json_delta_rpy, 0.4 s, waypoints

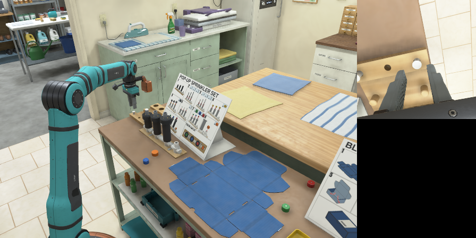R 780 194 77, 0 0 -100, 38 92 0, 33. Base. Camera -327 -784 793, 74 45 -49, 50 -87 -4

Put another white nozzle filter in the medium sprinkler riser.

{"arm": {"position": {"x": 0.5, "y": 0.1, "z": -31.2}, "rotation": {"roll": 0.1, "pitch": -0.3, "yaw": 0.0}}}
